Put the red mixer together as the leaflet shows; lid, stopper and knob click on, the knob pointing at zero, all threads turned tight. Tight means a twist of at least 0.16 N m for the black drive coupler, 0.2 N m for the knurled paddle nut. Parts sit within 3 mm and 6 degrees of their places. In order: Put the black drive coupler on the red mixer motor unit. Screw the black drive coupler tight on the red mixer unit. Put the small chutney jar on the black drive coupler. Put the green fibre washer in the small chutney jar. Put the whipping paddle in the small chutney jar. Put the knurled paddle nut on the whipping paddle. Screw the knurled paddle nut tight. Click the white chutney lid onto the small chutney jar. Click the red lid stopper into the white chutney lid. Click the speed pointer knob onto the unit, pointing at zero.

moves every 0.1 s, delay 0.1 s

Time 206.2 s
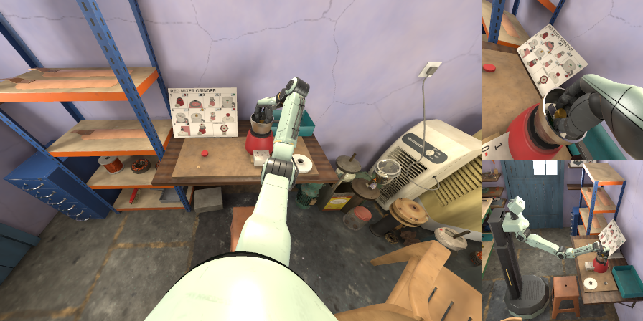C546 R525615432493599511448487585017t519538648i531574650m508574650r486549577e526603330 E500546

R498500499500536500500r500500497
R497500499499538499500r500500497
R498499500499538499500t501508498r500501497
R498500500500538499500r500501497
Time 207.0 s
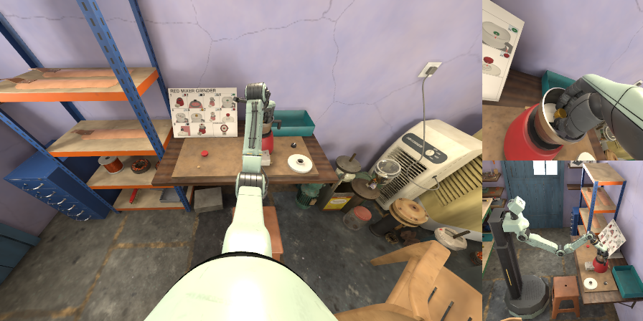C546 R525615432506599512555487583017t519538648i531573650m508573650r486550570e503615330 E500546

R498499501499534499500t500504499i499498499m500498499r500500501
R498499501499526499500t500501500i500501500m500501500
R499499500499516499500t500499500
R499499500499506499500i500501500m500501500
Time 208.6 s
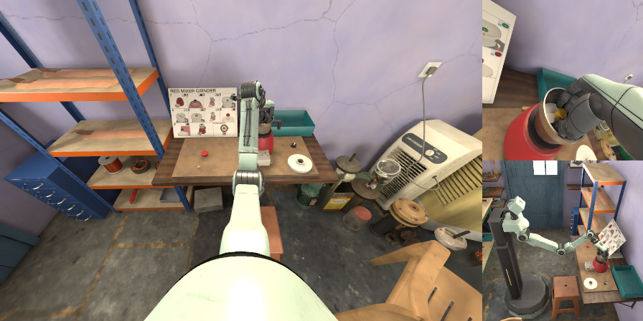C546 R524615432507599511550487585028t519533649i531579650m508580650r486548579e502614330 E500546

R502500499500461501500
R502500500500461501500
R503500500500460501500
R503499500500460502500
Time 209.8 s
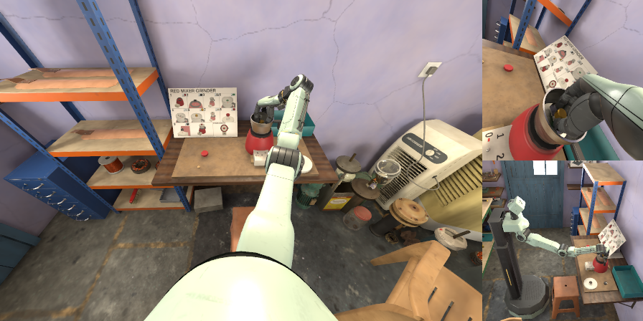C546 R525615432490599509428487568019t520537649i531575650m508575650r486548579e529591334 E500546

R500500499500516500500t500506498i499497499m500497499r500500497
R499500499500522500500t501509497i499495498m500495498
R499500499500525500500r500500496
R498500499500528500500i499495499m499495498r500500497
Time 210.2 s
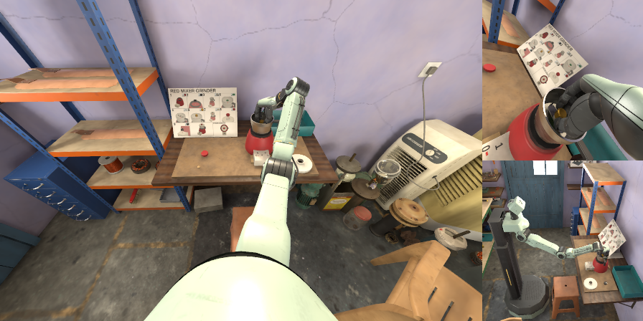C546 R525615432493599511448487585017t519539648i531575650m508575649r486548577e526601331 E500546

R498499500500533500500r500500497
R498499500500538499500r500500497
R498500500500540499500r500501497
R498500500500539499500
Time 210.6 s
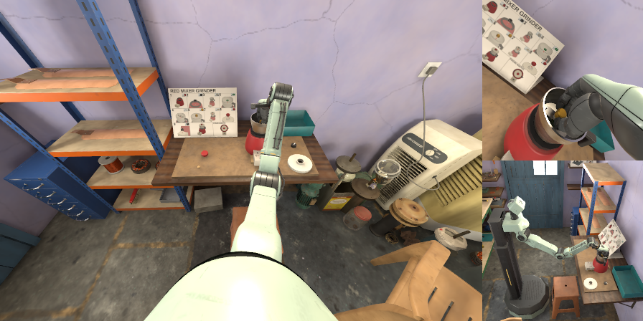C546 R525615432499599513499487599017t519539648i531575650m508575649r486549573e517614328 E500546

R498500500499539499500r500501497
R498500501499539499500
R498500501499539499500r500501497
R498500501499540499500
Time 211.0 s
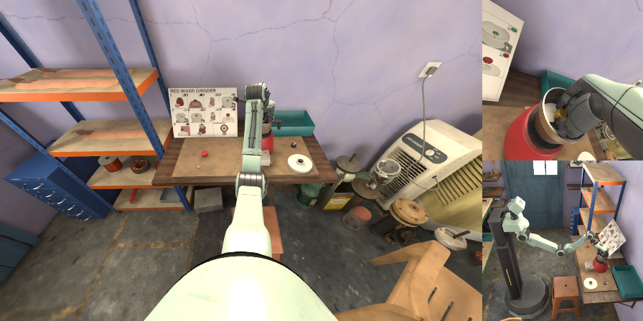C546 R524615432506599511555487582017t519539648i531575650m508574649r486550569e504615329 E500546

R498500501499537499500t501505499i500497499m500498499r500501499
R498499501499529498500t500501500i500499500m500499500r500499501
R499499500499519499500t500499500i500501500m500501500
R500500500499509499500
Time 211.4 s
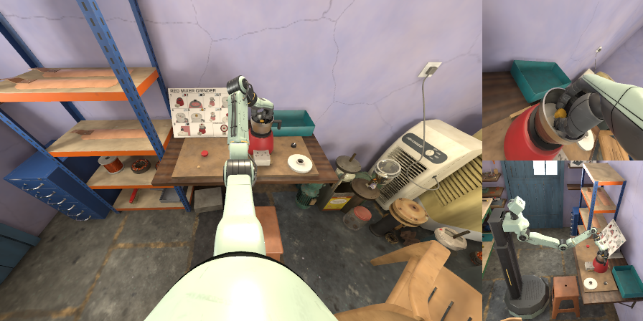C546 R524615432511599507588487546019t519538648i531575650m508575650r486550568e495605334 E500546

Rt500499500i500501500m500501500
Ri500502500m500502500
Rt501497500i500503500m500503500
Rm500502500
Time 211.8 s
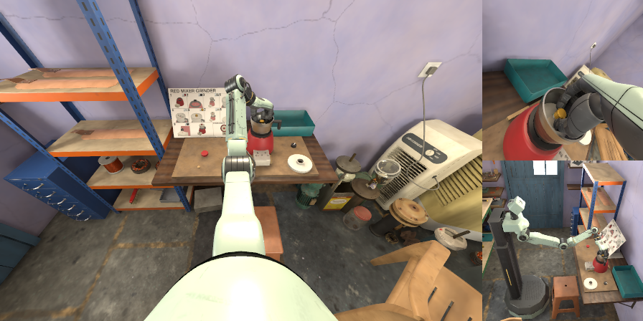C546 R524615432512599506590486541022t519536648i531577650m508577649r486549569e494602336 E500546

Rt500498500i500502500r500500502
R500500499500493500500t500499500m500501500r500499506
R500500499500483500500t500499500r500499507
R501500499500472501500r500499507
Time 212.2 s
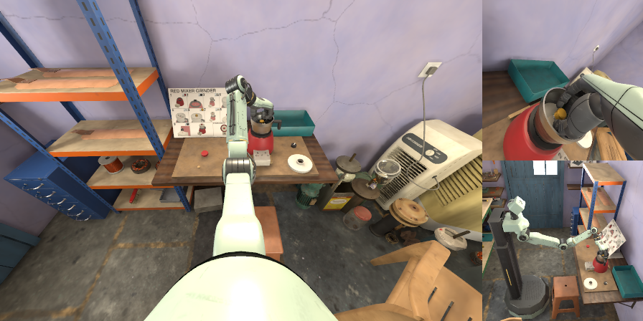C546 R524615432512599507586486549026t519534648i531579650m508579649r486549573e494604335 E500546

R502500499500464501500r500500505
R502500498500461500500
R502500498500460500500m501501500
R502499499500460501500
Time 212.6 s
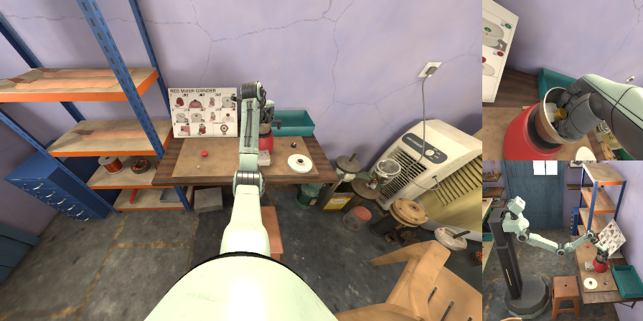C546 R524615432507599511548487587027t519533648i531579650m508579649r486548579e502614330 E500546

R503499500500461502500
R503499500500461502500
R502500500500461501500
R502500500500461501500
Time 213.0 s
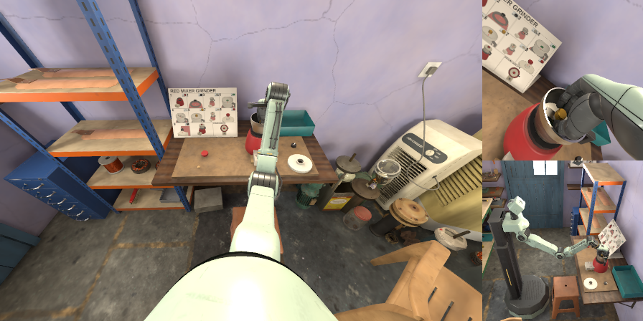C546 R525615432500599512490488599028t519533648i531579650m509580649r486548579e515614328 E500546

R502499500500465502500
R502499500500470502500
R502499501500473502500t500502500i500497500m500498500
R501499501500478501500t500504500i500495500m500496500
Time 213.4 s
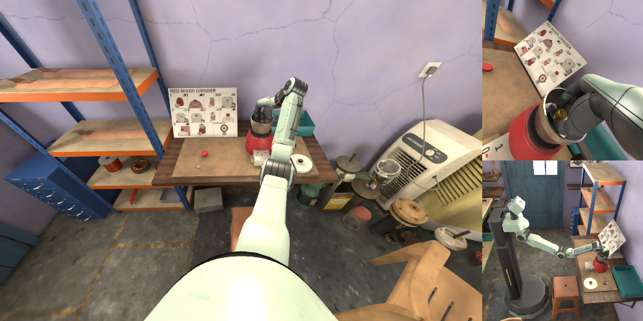C546 R525615432493599510443488581028t519533648i531579650m509580649r486548579e525603331 E500546

R500500500500484501500i500494500m500496500
R500500499500492501500t500504500i500495500m500496500
R501499500500500500500t500503500m500496500
R500500500500510500500t500500499m499500500
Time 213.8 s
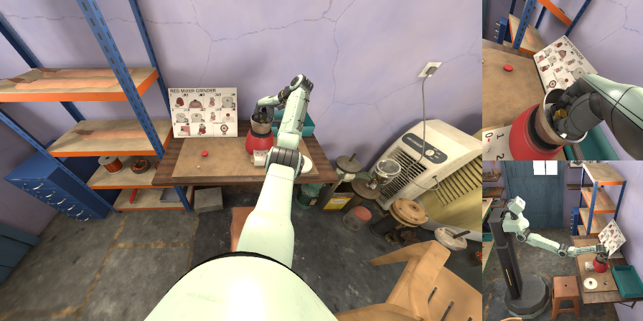C546 R525615432490599509428487568019t520537649i531574650m509576650r486548579e529591334 E500546

R500500499500518500500t500504499i499497499m499498499r500500499
R500500499500523500500t501508498i499495498m499497498r500500496
R499500499500526500500t501509498m500495498
R499500500500530500500r500500496
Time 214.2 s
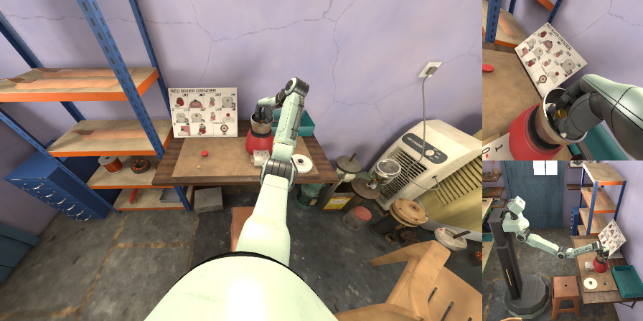C546 R525615432493599511451487586017t520538648i531573650m508576650r486549577e526602331 E500546

R499500500500536500500i499494498m500495498r500500497
R498500499500539499500r500500497
R498500500500539499500r500501497
R498500500499539499500r500501497
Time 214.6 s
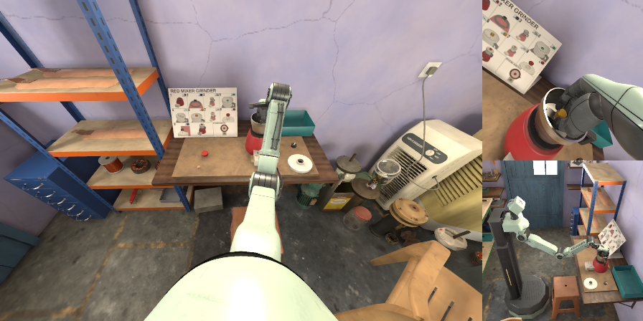C546 R525615432500599513504487599017t520539648i531573650m508575649r487549573e516614328 E500546

R499500500499539499500
R499500500499538499500r500501497
R498500501499539499500
R498500501499540499500r500501498
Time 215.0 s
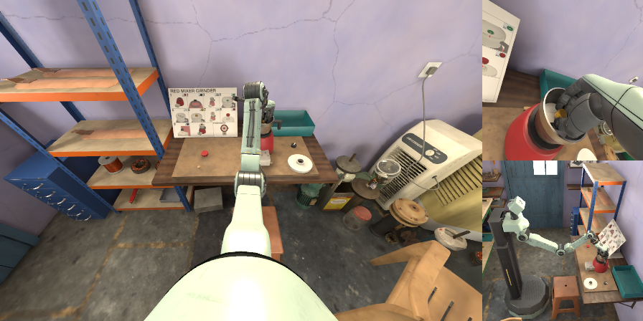C546 R524615432506599511559488580017t520538648i531573650m508575649r486550569e504615330 E500546

R499500501499535499500t500504499i499497499m500498499r500500501
R499500500499526499500t500500499i500501500m500501500
R500499499499516499500t500499500
R500499499500506499500i500501500m500501500
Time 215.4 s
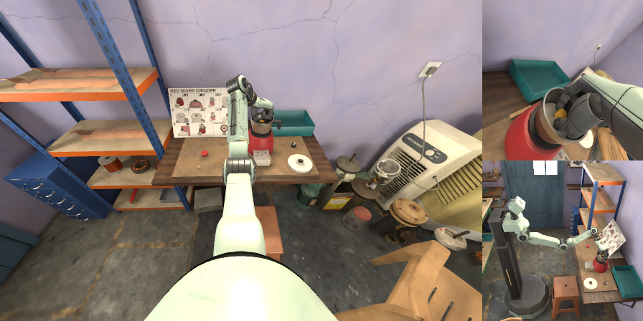C546 R524615432511599506589488544019t519538648i532574650m508576649r486550569e495604335 E500546

R500500500500501499500t500499500m500501500
R500500500t500499500i500501500m500502500
Rt500497500i500503500m500502500
R500500500500494500500
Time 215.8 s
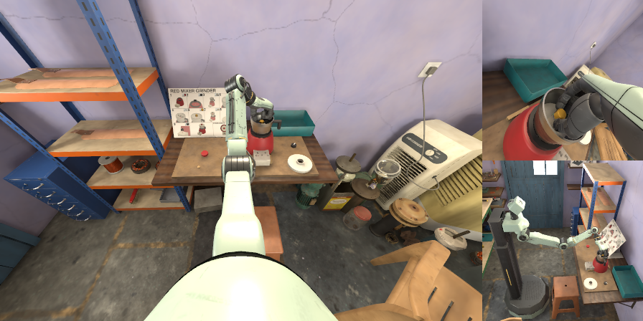C546 R524615432512599505590487541022t519536648i532575650m508578649r486550570e494602336 E500546

R500500499500485500500t500499500i500503500r500499502
R501500499500474500500t500499500i499503500m500501500r500498506
R501500499500465501500i499502500r500499507
R502500499500461501500r500499506
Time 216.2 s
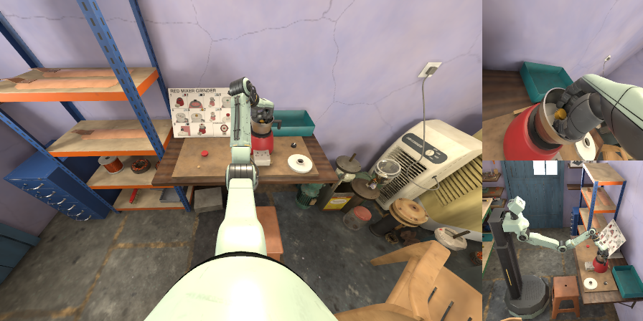C546 R524615432510599508574487566026t519534648i531579650m508579649r487549574e497608333 E500546

R502500499500461500500r500500504
R502500499501461501500r500500503
R502500499500461501500t500499501
R503499500500461501500
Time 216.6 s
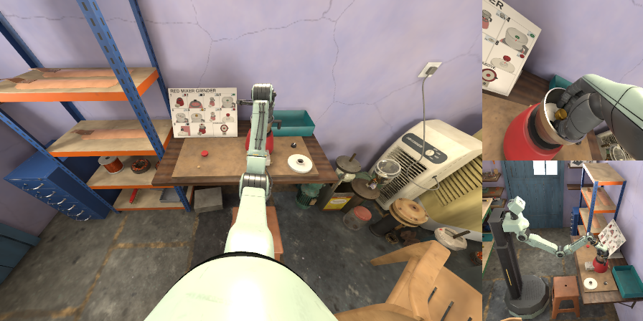C546 R524615432504599512523487596027t519533648i531580650m508579649r486548579e508616328 E500546

R503499500500460502500
R503500500500460502500
R502499500500464502500
R501499500500469502500
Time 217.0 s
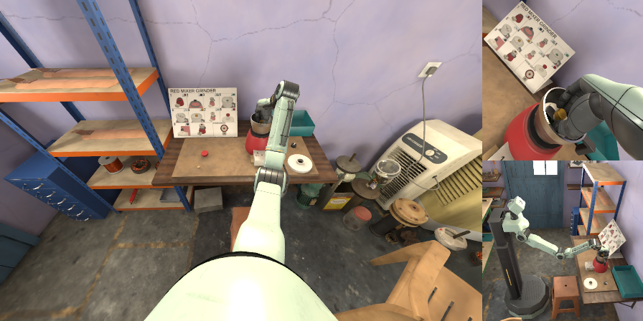C546 R525615432497599512465488593028t519532649i531580650m508579649r486549580e521610329 E500546

R501499500500473501500t500503500i500498500m500499501
R501499500500477501500t500506500i500495500m500496501
R501499501500482501500t500506500i500495500
R501500501500491501500t500506500i500494500m500494500
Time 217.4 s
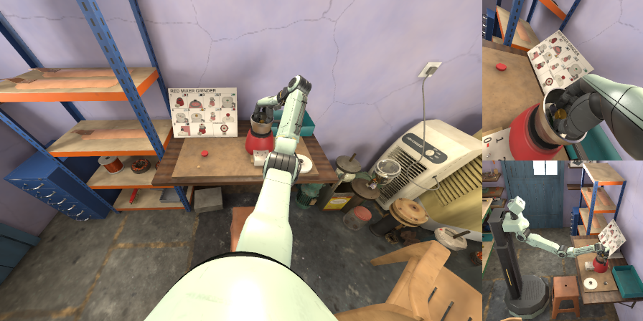C546 R525615432492599509432488572022t519536649i531577650m508577650r486549580e528596333 E500546

R500500500500499501500t500503499i500499499m500499499
R500500499500508500500t500506498i499498499m500498499r500500498
R500500499500516500500t501510496i499496498m500497497r500500496
R499499500500522500500t501508497i499496499m500496498
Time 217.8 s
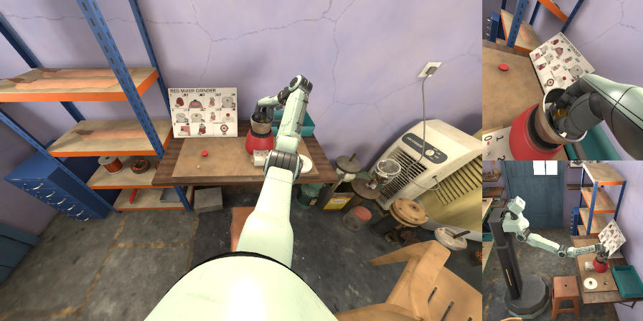C546 R525615432491599509434487574018t519538649i531575650m508576650r486549578e528594333 E500546

R498499499500526500500t502508498i499495499m500495498r500500496
R498499499500529500500r500500497
R498499499500534499500r500500497
R498499499500539499500m500496499r500501497
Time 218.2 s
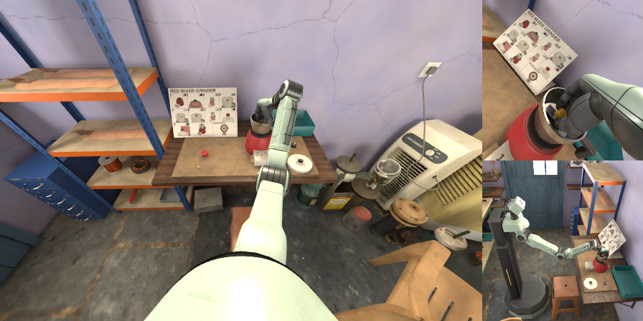C546 R525615432496599512471487595017t519539648i531575650m508575649r486549574e523609329 E500546

R498499500500540499500
R498499500500539499500r500501497
R498500500500538499500
R498500501499538499500r500501497
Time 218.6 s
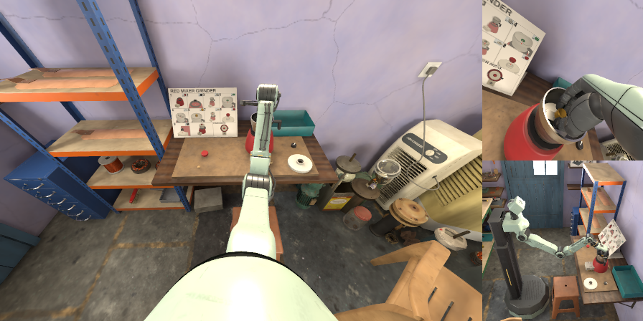C546 R525615432503599513530487594017t519539648i530575650m508575650r486550570e510616328 E500546

R498499501499539499500
R498500501499540499500
R498500501499537499500t500505499i500497499m500498499
R499499501499528498500t500501500i500499500m500499500r500500501
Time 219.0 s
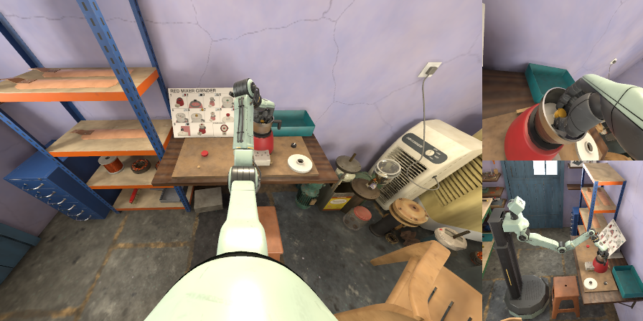C546 R524615432509599509578488561017t520539648i530575650m508575650r486551568e498611332 E500546

R499499500499518499500t500499500i500501500m500501500
R499499499499508499500m500501500
Rt501499500i500501500m500501500
R500500500i500501500m500501500
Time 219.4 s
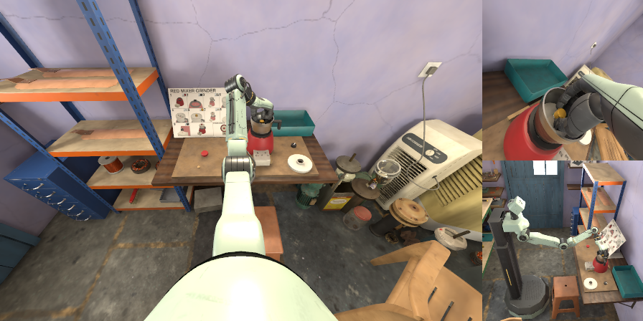C546 R524615432512599506590487541020t519537649i531576650m508576650r486551569e494602336 E500546

R500500500500500500500t500496500i499504500m500504500
Rt500497500m500503500
Rt500497500r500499501
R500500500500496500500i501500500r500498505
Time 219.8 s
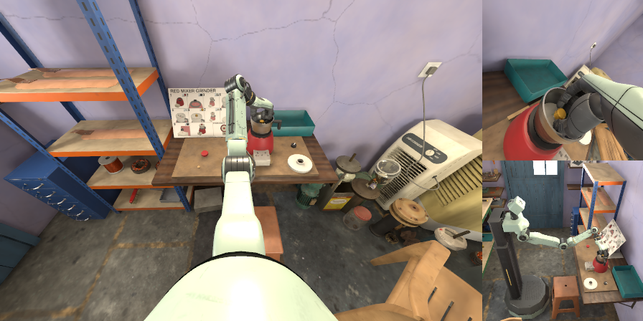C546 R524615432512599506590487541027t519534649i530580650m508580650r486551569e494602336 E500546

R500500500500487500500r500499507
R501500499500477500500r500499507
R502500498500468500500r500500506
R502500499500462501500
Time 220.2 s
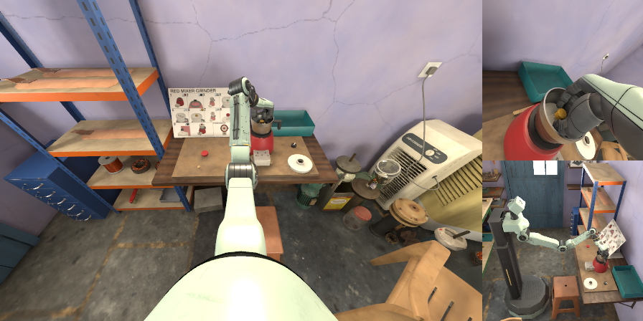C546 R524615432511599508576487563027t520533649i531580650m508580650r486549576e496608333 E500546

R502500499500461501500r500500502
R502500499500461501500
R502500499500461501500
R502499500501462501500
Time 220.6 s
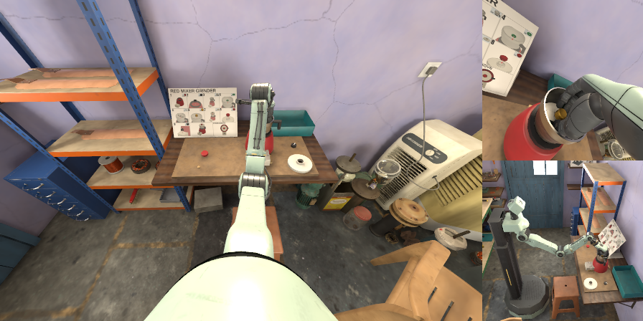C546 R524615432504599512527487595027t520533649i531580650m508580650r486549579e507616329 E500546

R503499500500461501500
R503500500500460501500
R502500500500463502500
R502499500500468502500
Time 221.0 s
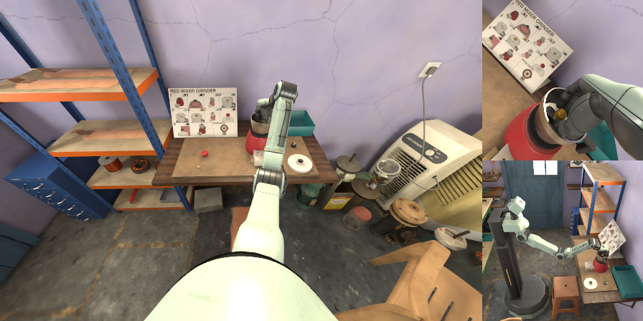C546 R525616432498599512468488594027t520533649i531580650m508580650r486549579e520611329 E500546

R502499500500471502500t500501500i500497500m500498500
R501499500500476501500t500505500i500494500m500494500
R501499500500482501500i500494500
R500499500500489501500t500505500i500495500m500494500
